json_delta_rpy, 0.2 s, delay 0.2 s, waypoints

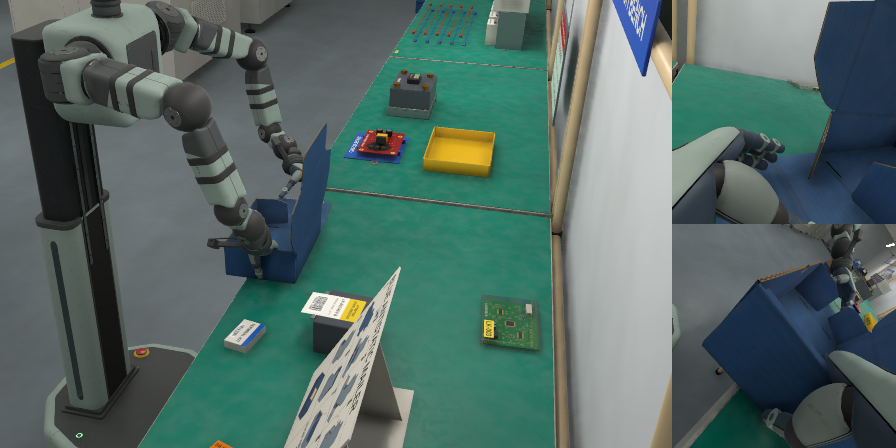R 438 -133 14, 2 1 -100, -1 100 1, 3, tips 13 33 103, 18 48 104, 3 49 104, -10 50 101. L 430 219 41, -3 -90 -44, -100 4 0, 81, tips 13 11 103, 18 -89 104, 3 -90 105, -11 -90 102. Base. Camera 932 -1543 940, -20 86 -47, 97 23 2

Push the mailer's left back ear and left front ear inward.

{"right": {"position": {"x": -1.5, "y": -2.5, "z": -10.0}, "rotation": {"roll": -0.4, "pitch": 0.4, "yaw": -0.4}, "grip": 0.00, "thumb": {"thumb_x": 3.6, "thumb_y": 27.4, "thumb_z": -15.6}, "index": {"index_x": -2.2, "index_y": -17.9, "index_z": -8.4}, "middle": {"middle_x": 0.5, "middle_y": -7.6, "middle_z": -3.7}, "ring": {"ring_x": 0.2, "ring_y": -3.0, "ring_z": -1.0}}, "left": {"position": {"x": 6.5, "y": -70.1, "z": -0.1}, "thumb": {"thumb_x": 0.5, "thumb_y": -0.9, "thumb_z": -0.2}, "index": {"index_x": 0.0, "index_y": -0.2, "index_z": 0.4}, "middle": {"middle_x": -0.1, "middle_y": -0.1, "middle_z": 0.0}}, "base": {"forward": 0.0, "left": -0.3, "turn_left": 0.0}}
